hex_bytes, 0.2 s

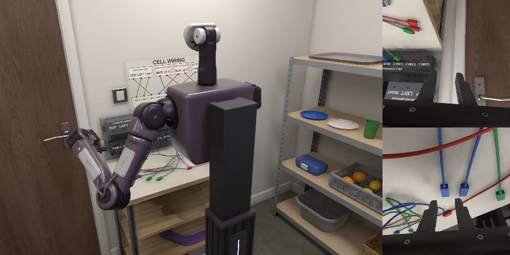R 22 731 1510, -16 84 -52, 96 0 -30, 29. L -477 584 1193, -21 64 74, -96 1 -28, 31. Base. Camera 792, -1 36 93, 100 2 0

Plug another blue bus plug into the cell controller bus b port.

8097F3811800800800BCF800800800800800800B88800800800
